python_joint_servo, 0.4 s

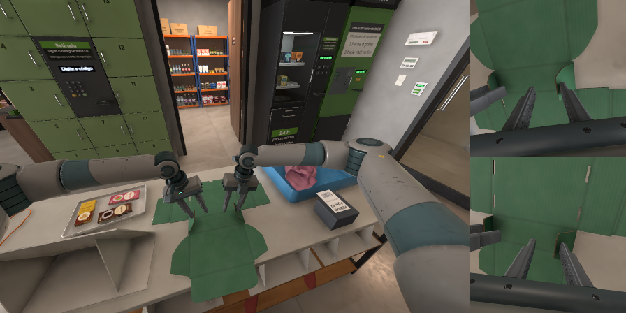R joints 86 34 -96 107 90 -70 -110, 562 -77 75, -1 24 -97, 4 -97 -24, 50. L joints 89 32 -99 108 89 -68 -102, 560 63 81, 2 -25 -97, -4 97 -25, 50. Torso joints 698. Base. Camera 133 -15 623, 82 -14 -55, -17 -99 0
right.servo_j([1.509, 0.591, -1.676, 1.867, 1.569, -1.220, -1.921])
right.gripper.move(0.050)
left.servo_j([1.551, 0.566, -1.719, 1.893, 1.554, -1.179, -1.782])
left.gripper.move(0.050)
torso.move(0.698)
base.move(0.000, 0.000, 0.000)

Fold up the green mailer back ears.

right.servo_j([1.413, 0.597, -1.668, 1.860, 1.519, -1.107, -1.941])
left.servo_j([1.449, 0.576, -1.723, 1.888, 1.472, -1.057, -1.788])
left.gripper.move(0.051)
base.move(0.001, 0.000, 0.000)
